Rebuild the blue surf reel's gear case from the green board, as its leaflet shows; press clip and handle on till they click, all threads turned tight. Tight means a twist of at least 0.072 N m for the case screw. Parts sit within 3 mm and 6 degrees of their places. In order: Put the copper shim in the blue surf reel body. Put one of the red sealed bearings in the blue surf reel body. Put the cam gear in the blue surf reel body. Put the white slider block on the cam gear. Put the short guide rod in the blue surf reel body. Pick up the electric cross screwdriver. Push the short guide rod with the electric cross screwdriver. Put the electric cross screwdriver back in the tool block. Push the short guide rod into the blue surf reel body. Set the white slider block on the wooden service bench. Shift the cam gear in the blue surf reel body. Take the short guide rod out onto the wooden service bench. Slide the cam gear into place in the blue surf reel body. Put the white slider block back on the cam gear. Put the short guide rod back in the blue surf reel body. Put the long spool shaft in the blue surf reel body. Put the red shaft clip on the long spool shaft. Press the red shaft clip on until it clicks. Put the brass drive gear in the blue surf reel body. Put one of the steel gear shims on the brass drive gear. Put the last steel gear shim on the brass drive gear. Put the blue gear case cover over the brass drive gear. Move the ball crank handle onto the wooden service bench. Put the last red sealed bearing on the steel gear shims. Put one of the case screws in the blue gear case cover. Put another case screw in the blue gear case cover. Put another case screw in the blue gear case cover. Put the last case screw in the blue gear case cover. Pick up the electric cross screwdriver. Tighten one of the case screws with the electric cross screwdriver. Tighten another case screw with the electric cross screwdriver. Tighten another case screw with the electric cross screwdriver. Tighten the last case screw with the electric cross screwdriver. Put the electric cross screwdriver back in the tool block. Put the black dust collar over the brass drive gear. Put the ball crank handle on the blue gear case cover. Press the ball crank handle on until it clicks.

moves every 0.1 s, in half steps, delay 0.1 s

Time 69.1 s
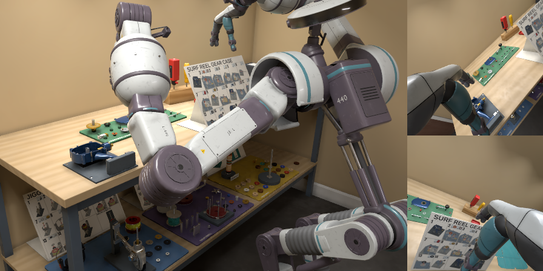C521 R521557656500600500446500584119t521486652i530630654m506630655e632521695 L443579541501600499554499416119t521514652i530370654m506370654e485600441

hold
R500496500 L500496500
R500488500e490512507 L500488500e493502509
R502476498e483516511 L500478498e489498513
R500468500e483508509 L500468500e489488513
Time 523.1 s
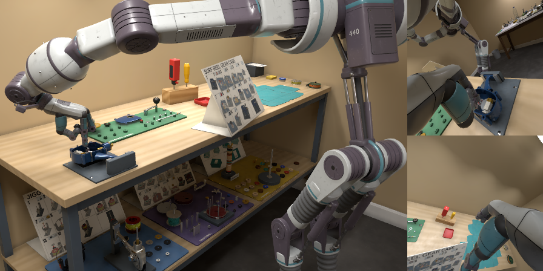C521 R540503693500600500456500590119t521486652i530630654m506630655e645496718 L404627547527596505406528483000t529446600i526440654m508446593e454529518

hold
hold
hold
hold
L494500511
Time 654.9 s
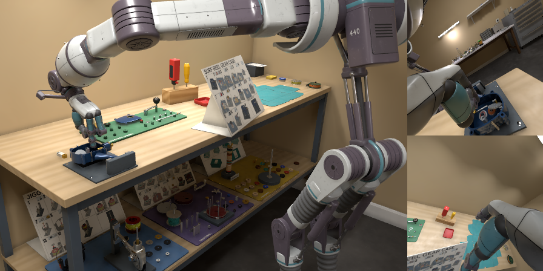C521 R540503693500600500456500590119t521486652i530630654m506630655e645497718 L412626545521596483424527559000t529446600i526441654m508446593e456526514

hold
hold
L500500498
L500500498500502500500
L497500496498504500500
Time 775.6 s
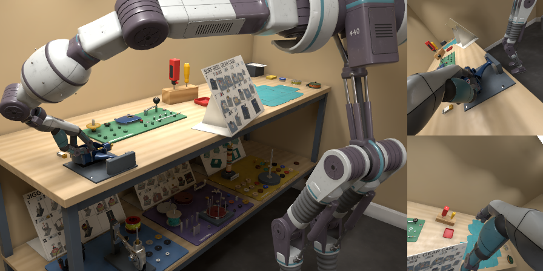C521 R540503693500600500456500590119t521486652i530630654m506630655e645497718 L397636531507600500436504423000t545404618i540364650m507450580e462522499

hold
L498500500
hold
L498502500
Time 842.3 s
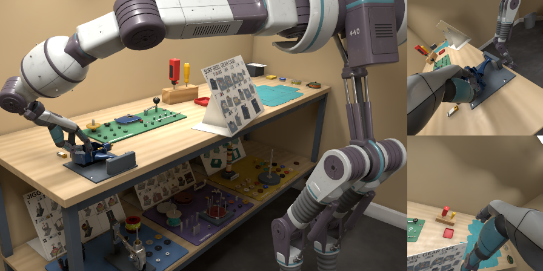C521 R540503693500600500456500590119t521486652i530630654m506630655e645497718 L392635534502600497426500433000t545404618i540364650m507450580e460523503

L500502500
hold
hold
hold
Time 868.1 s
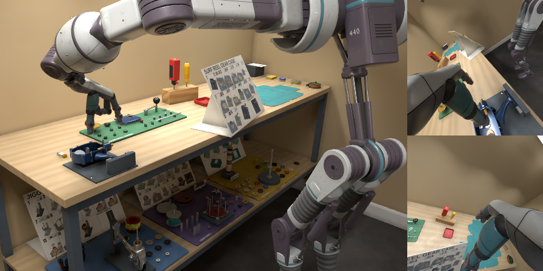C521 R540503693500600500456500590119t521486652i530630654m506630655e645497718 L419611552501600501436502423070t527500655i523371653m508448590e479511475

Lt498509497
hold
Lt499496500i500504501
Lt500490501i500507502
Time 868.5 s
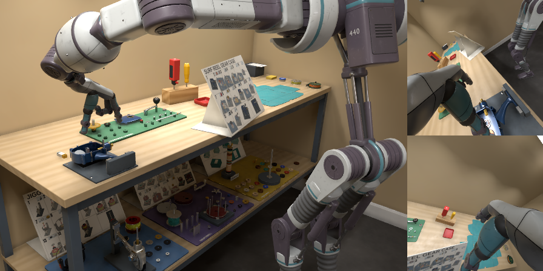C521 R540503693500600500456500590119t521486652i530630654m506630655e645497718 L419611552501600501436502423085t522513652i522370653m508445593e479511475

Lt500487502i500509502
Lt500488501i500510501
Lt500489500i500511500
Lt500490500i500511500
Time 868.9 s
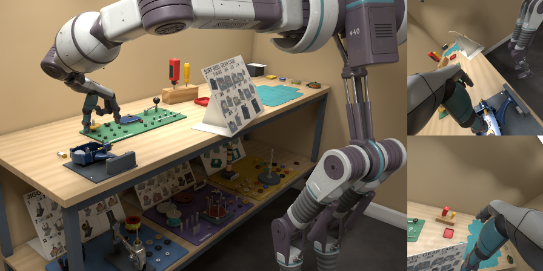C521 R540503693500600500456500590119t521486652i530630654m506630655e645497718 L419611552501600501436502423067t522500654i522380655m508445593e479511475

Lt500490500i500510500
Lt500489500i500510500
Lt500490500i500511500
Lt500491500i500511500
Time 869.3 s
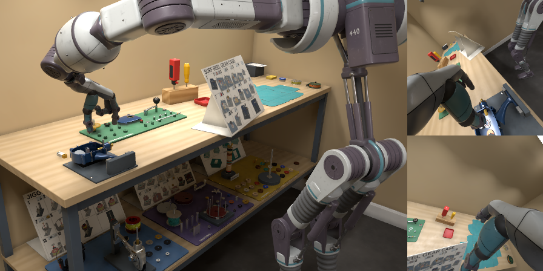C521 R540503693500600500456500590119t521486652i530630654m506630655e645497718 L419611552501600501436502423048t522488654i522394655m508445593e479511475

Lt500491500i500511500
Lt499491500i500511500
Lt500491500i501511500
Lt500491500i501512500
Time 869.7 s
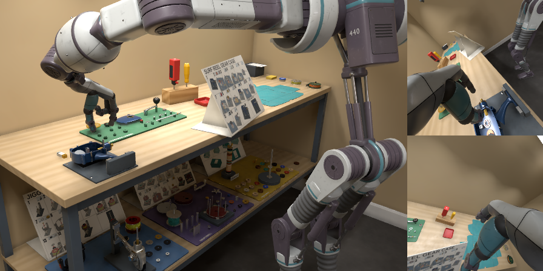C521 R540503693500600500456500590119t521486652i530630654m506630655e645497718 L419611552501600501436502423030t522477654i522407655m508445593e479511475

Lt500490500i501511500
Lt500495500i501505500
Lt500496500i500503500
Lt500499499i500502499
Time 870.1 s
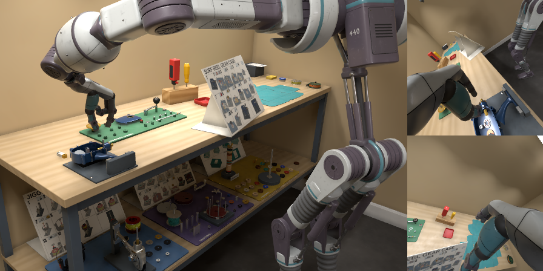C521 R540503693500600500456500590119t521486652i530630654m506630655e645497718 L419611552501600501436502423013t521466654i523420655m508445593e479511475

Lt500496499i500506499m500500498
Lt500499500i500501500m500500499
Lt500497500i500502500
Lt500501500i500498500m500500501
Lt500499500i500498500
hold
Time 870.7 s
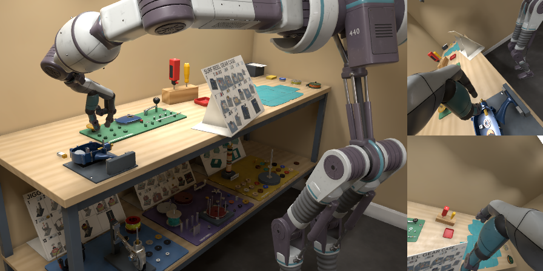C521 R540503693500600500456500590119t521486652i530630654m506630655e645497718 L419611552501600501436502423009t522463653i524423654m508445592e479511475

hold
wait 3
L500506500
L500514500
L500520500e495508505
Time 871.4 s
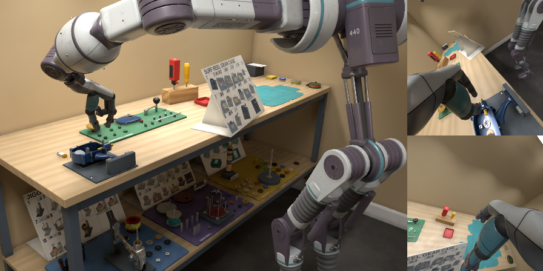C521 R540503693500600500456500590119t521486652i530630654m506630655e645497718 L419612552501600501436502423009t522463653i524421654m508445593e479511475

L500524500e495512505
L500524500
L500520500
L502512500
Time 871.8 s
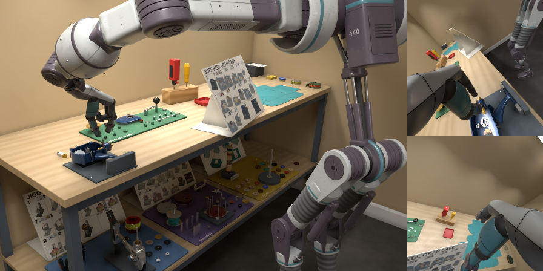C521 R540503693500600500456500590119t521486652i530630654m506630655e644497718 L419617552501600501436502423009t522463653i524421654m508445593e478512476

L502506500
L500502500
hold
hold
L502504500i500499500
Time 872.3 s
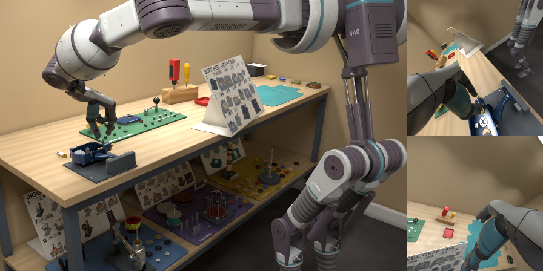C521 R540503693500600500456500590119t521486652i530630654m506630655e644497718 L419618552501600501436502423009t522463653i524421654m508445593e477513477

L502510500t500496499i500502499m500500499
L502516498500502500500t500499500i500500501m500501500
L502520498t500499500i499500500
L500522500t500497499i500502499m500500499
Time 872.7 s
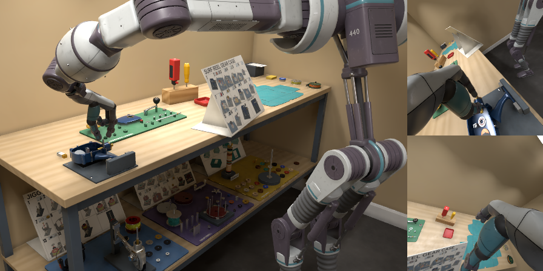C521 R540503693500600500456500590119t521486652i530630654m506630655e644497718 L419621551501600501436502423007t522461653i524421655m508446593e477513477

L500520500t500501500i500501500m500499500
L500516500
L500512500m500500501
hold
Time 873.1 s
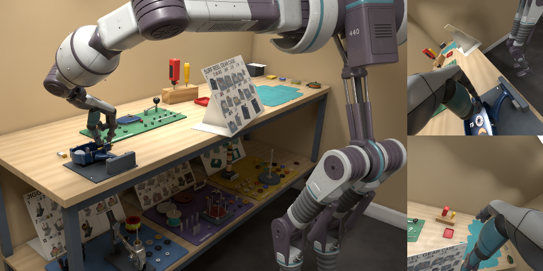C521 R540503693500600500456500590119t521486652i530630654m506630655e644497718 L419625551501600501436502423007t522461653i523422655m508445593e476513479

L500502500
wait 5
L498500500
hold
L498500500
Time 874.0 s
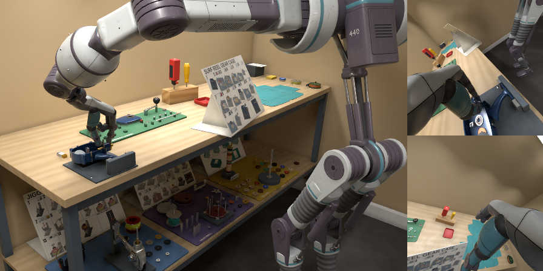C521 R540503693500600500456500590119t521486652i530630654m506630655e644497718 L419625552501600501436502423008t522462653i523422655m508446593e475514479

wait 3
Lt500497500i501504500
Lt500496500i501505500
Lt500496500
Lt499496500i500505500
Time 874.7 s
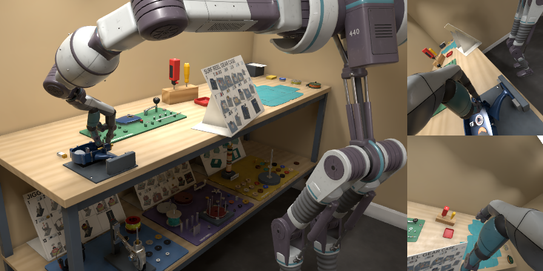C521 R540503693500600500456500590119t521486652i530630654m506630655e644497718 L419625552501600501436502423003t522459653i524426655m508446593e475514479

Li500505500
Lt500497500i500505500
Lt500496500i501506500
Lt500496500
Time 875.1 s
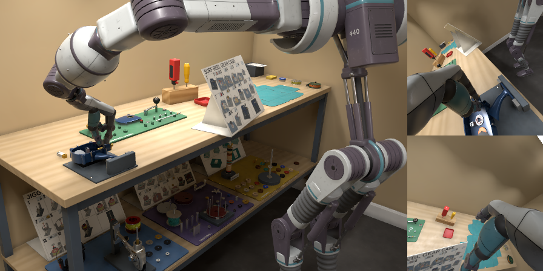C521 R540503693500600500456500590119t521486652i530630654m506630655e644497718 L419625552501600501436502423000t521456653i524431655m508446593e475514479

Lt500501500i500502500
Lt501497499i501504498m500500499
Lt501495498i501506497m500501496
Lt501493498i501506498
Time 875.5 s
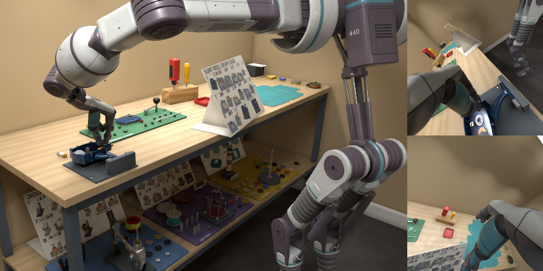C521 R540503693500600500456500590119t521486652i530630654m506630655e644497718 L419625552501600501436502423000t521455653i525434655m508445593e475514479

Lm500500496
Lm500500496
Lt501495499m500500496
hold
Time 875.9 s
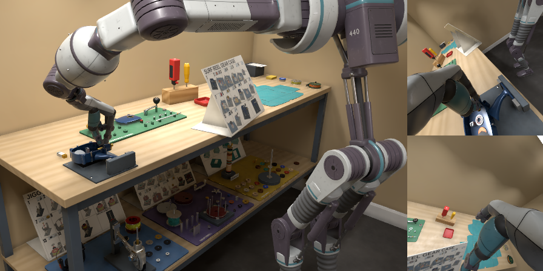C521 R540503693500600500456500590119t521486652i530630654m506630655e644497718 L419625552501600501436502423000t521454653i525434655m508446587e475514479

Lm500500496
hold
hold
L500496500
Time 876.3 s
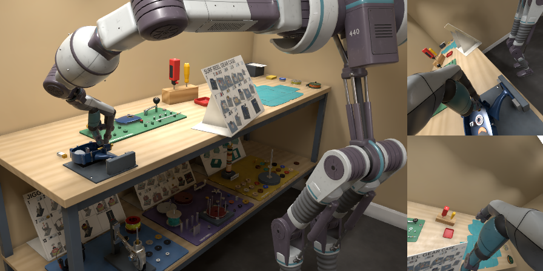C521 R540503693500600500456500590119t521486652i530630654m506630655e644497718 L419625552501600501436502423000t521454653i525434655m509446583e475514479

L500494500
L500488498
L500480498
L500472500e510498488
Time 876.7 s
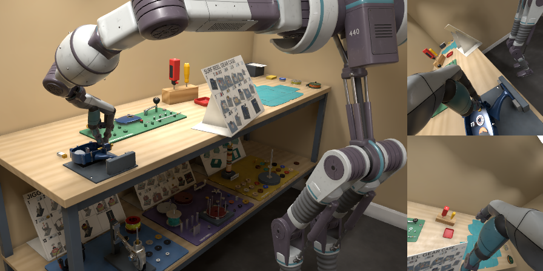C521 R540503693500600500456500590119t521486652i530630654m506630655e644497718 L419623551501600501436502423000t521454653i525434655m509446583e476513479

L500468502e510500488
L498466502
L496468503
L488470512
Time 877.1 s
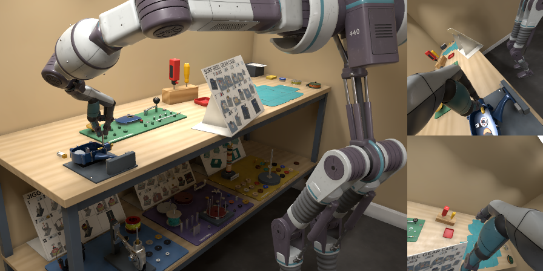C521 R540503693500600500456500590119t521486652i530630654m506630655e645497718 L419616552501600501436502423000t521454653i525434655m509446583e478512476

L482476524
L472486536
L464496544
L461506552
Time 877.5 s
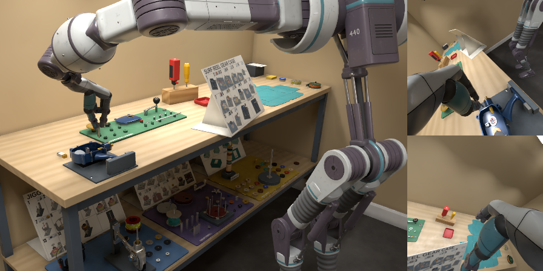C521 R540503693500600500456500590119t521486652i530630654m506630655e644497718 L414612557501600501436502423000t521454653i525434655m509446583e475512479

L461516552
L466522547
L471524540
L479520528
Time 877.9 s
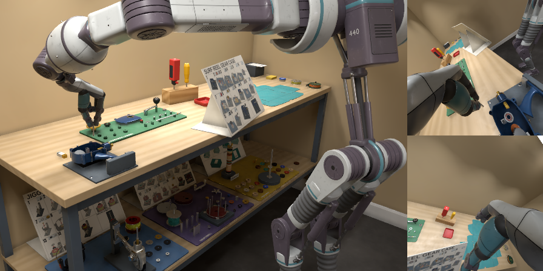C521 R540503693500600500456500590119t521486652i530630654m506630655e644497718 L406616568502600501436502423000t521454653i525434655m509446582e467516490

L487516519
hold
L498502500
hold
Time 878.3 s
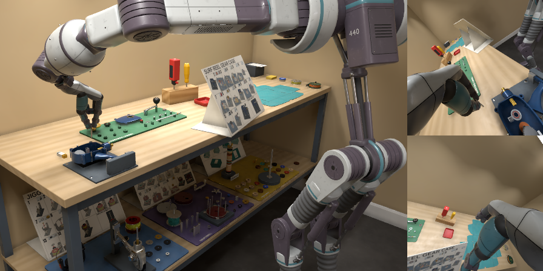C521 R540503693500600500456500590119t521486652i530630654m506630655e644497718 L404618571501600501436502424000t521454653i525434655m509446582e464518495

L500500500
hold
hold
L498500502502500502500
L497500505503500506500
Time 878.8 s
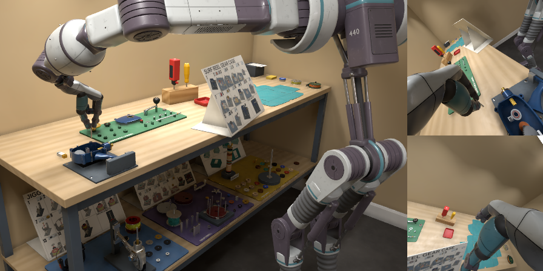C521 R540503693500600500456500590119t521486652i530630654m506630655e644497718 L404618571501600501436502423000t521454653i525434655m509446582e464518495

L494502509506500509500
L492504514509500513500
L491508518514498518500e509502482
L490512520516500521500e514504477
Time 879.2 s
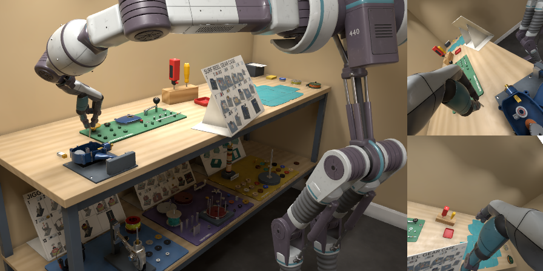C521 R540503693500600500456500590119t521486652i530630654m506630655e644497718 L402619574493600506436500423000t521454653i525434655m509446582e465517494

L490518522517500525500t502494499m500499499
L492526520519500527500
L492528520519500527500
L493532516519500527500
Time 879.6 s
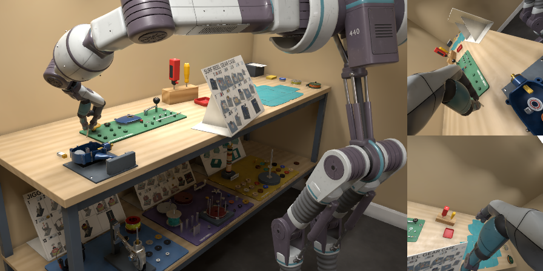C521 R540503693500600500456500590119t521486652i530630654m506630655e645497718 L399624580473594520436498423000t522454653i525433655m509445582e468518489

L496532513519500525500
L499532506519500523500
L501526504516500521500
L502522500512500518500
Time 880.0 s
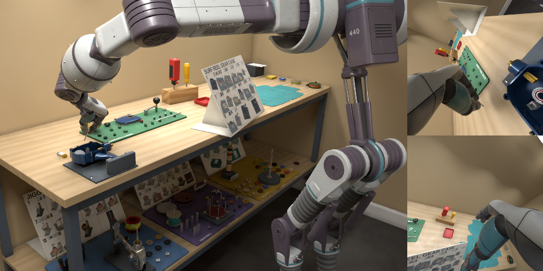C521 R540503693500600500456500590119t521486652i530630654m506630655e645497718 L397630582459586530436497423000t522454653i525433655m509445582e469519487

L502516500509500513500
L504512499505500507500
L502510500
L502512498
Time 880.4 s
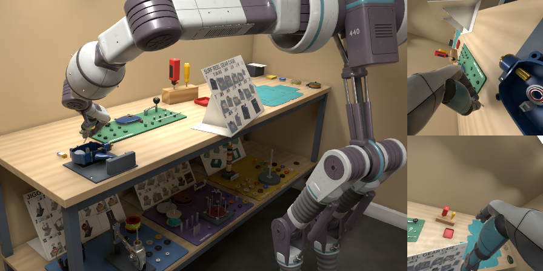C521 R540503693500600500456500590119t521486652i530630654m506630655e645497718 L398633582453581535437496423000t522454653i525433655m509445582e471520484

L504512497
L507510495
L509510494
L509512492
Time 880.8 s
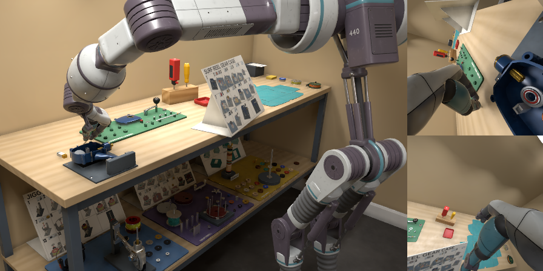C521 R540503693500600500456500590119t521486652i530630654m506630655e645497718 L398635581453581535437496423000t522454653i525433655m509445582e471521484

L509514492
L507516493
L505514495
L504514497e502512498
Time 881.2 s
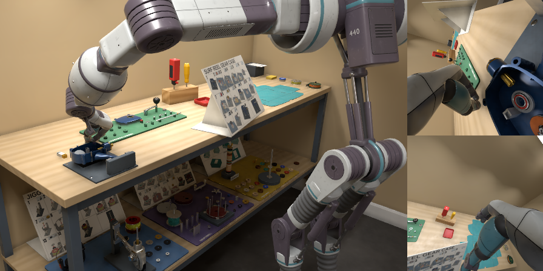C521 R540503693500600500456500590119t521486652i530630654m506630655e645497718 L400638580453581535437496423000t522454653i525433655m509445582e471521484

L504510499e500508500
L502506500e500504500
hold
hold
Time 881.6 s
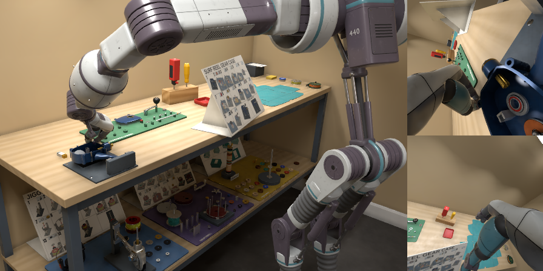C521 R540503693500600500456500590119t521486652i530630654m506630655e645497718 L401640580453581535437496423000t522454653i525433655m509445582e472523484

hold
hold
hold
hold
L500502500t501496499i500504499
